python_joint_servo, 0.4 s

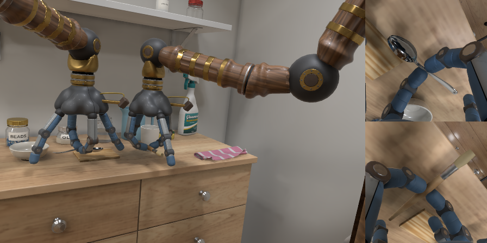R joints -20 19 -13 81 4 -100 -59, 603 58 43, 0 0 -100, -4 100 0, 7, tips 0 -13 163, 128 0 172, 0 13 163, -127 0 172. L joints 54 57 -108 92 55 -77 59, 623 248 45, 0 0 -100, -98 -19 0, 1, tips 0 10 162, 122 0 175, 0 -11 163, -117 0 176. Torso joints 547. Camera -154 444 295, 82 -54 -18, -54 -84 9
right.servo_j([-0.355, 0.335, -0.225, 1.421, 0.071, -1.743, -1.030])
right.gripper.move(0.007)
right.move_thumb(0.000, -0.013, 0.163)
right.move_index(0.128, 0.000, 0.172)
right.move_middle(0.000, 0.013, 0.163)
right.move_ring(-0.127, 0.000, 0.172)
left.servo_j([0.943, 0.993, -1.880, 1.607, 0.961, -1.336, 1.026])
left.gripper.move(0.001)
left.move_thumb(0.000, 0.010, 0.162)
left.move_index(0.122, 0.000, 0.175)
left.move_middle(0.000, -0.011, 0.163)
left.move_ring(-0.117, 0.000, 0.176)
torso.move(0.547)

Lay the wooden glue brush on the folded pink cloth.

right.servo_j([-0.357, 0.330, -0.224, 1.437, 0.069, -1.756, -1.019])
right.gripper.move(0.000)
right.move_thumb(0.000, -0.009, 0.160)
right.move_index(0.125, 0.000, 0.174)
right.move_middle(0.000, 0.008, 0.159)
right.move_ring(-0.129, 0.000, 0.170)
left.servo_j([0.943, 0.993, -1.880, 1.606, 0.961, -1.336, 1.026])
left.gripper.move(0.000)
left.move_thumb(0.000, 0.008, 0.160)
left.move_index(0.129, 0.000, 0.170)
left.move_middle(0.000, -0.006, 0.159)
left.move_ring(-0.116, 0.000, 0.177)
